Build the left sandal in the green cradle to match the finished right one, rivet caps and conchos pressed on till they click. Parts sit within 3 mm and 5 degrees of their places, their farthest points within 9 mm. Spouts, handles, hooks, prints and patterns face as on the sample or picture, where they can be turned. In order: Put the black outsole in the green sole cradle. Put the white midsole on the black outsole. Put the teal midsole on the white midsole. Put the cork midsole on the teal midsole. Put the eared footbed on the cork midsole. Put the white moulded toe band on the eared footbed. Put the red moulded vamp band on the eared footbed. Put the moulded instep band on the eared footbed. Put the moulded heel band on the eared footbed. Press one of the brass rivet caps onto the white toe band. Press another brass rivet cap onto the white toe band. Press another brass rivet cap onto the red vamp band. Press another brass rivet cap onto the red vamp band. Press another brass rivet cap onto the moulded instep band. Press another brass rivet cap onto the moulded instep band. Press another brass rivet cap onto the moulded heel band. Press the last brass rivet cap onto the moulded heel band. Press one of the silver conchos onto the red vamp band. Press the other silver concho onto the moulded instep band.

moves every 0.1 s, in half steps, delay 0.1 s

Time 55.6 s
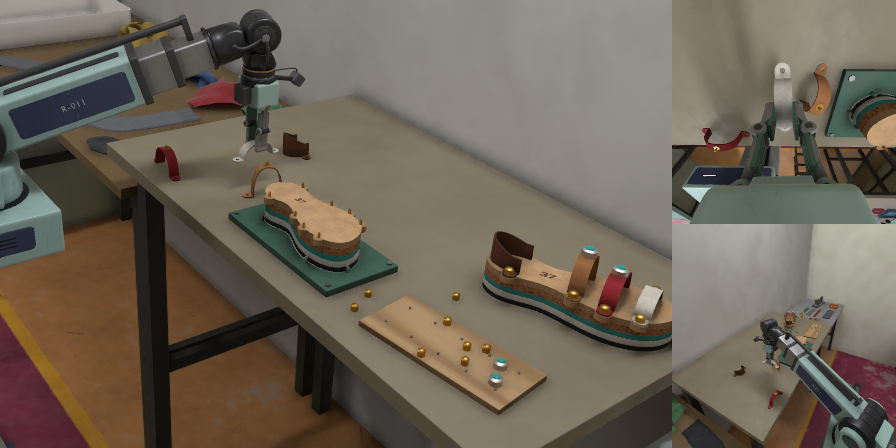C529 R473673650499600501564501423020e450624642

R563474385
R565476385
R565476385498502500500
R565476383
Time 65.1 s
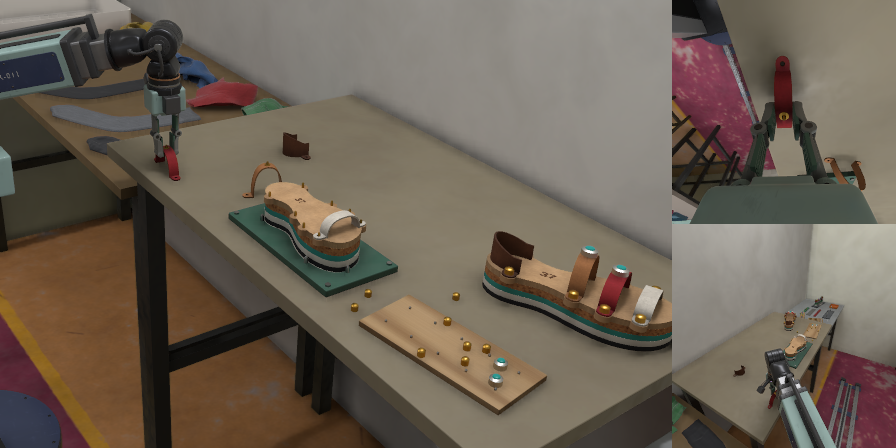C529 R425684661500600500586500551020e401634661

R548450475500548500500
R566446467500566500500
R575444463500576500500
R579446461500582500500
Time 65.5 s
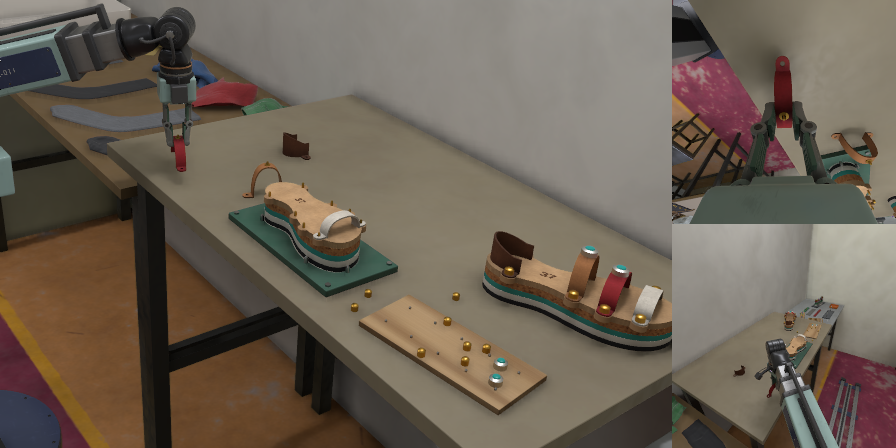C529 R433676656500600500597500524020e407627659

R581448459500584500500
R581450459500584500500
R581452459500584500500
R579456459500584500500
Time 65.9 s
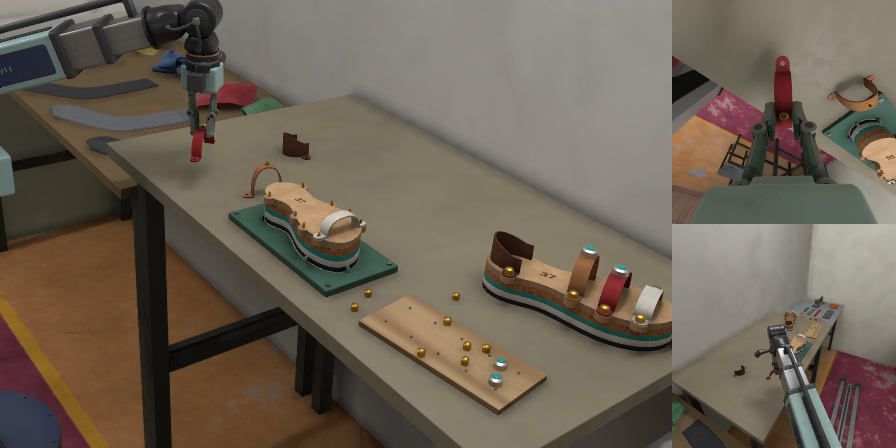C529 R447667650500600500597500475020e422619653

R579460459500584500500
R573470463500578500500
R566480467500568500500
R548498475500548500500
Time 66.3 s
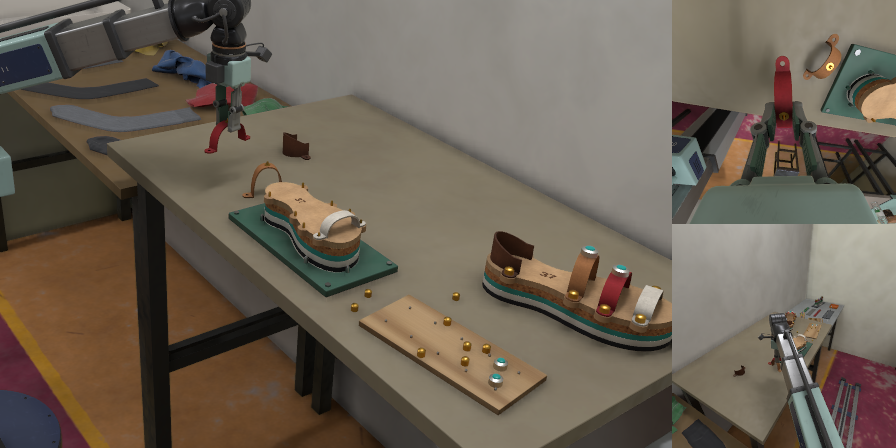C529 R459661643500600500577500437020e436612647

R530510486500530500500
hold
R504506498
hold
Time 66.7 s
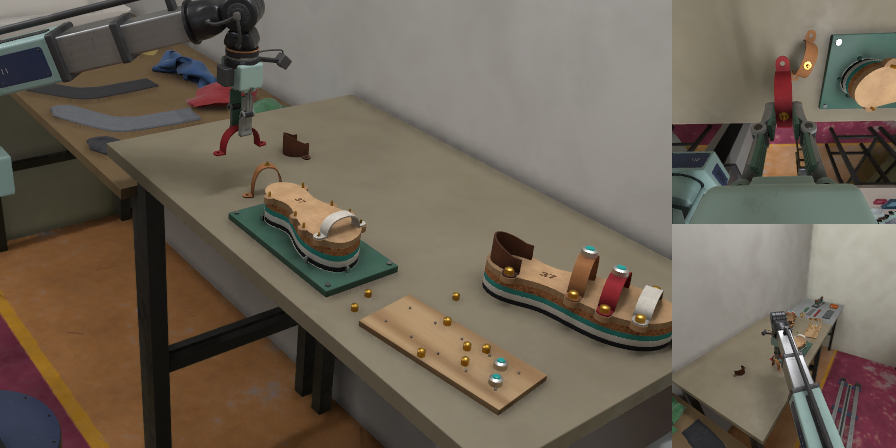C529 R465661640499600500561501421020e442612644

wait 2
B500499500
B500493500
B500483500
B500470500
